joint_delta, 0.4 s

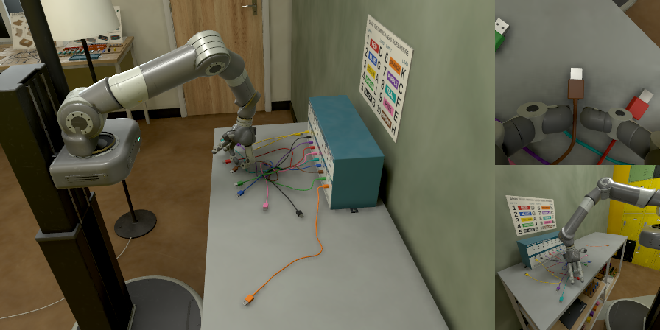R joints -6 67 41 93 149 -65 137, 476 303 18, -19 -13 -97, -63 78 2, 6, tips 0 -17 157, 30 125 157, 0 13 160, -30 125 157. Torso joints 890. Base. Camera 510 -1015 893, 0 83 -55, 100 -4 -5

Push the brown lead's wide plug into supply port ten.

R503513501503475510506502t500499501i500499500m500501501r500500500
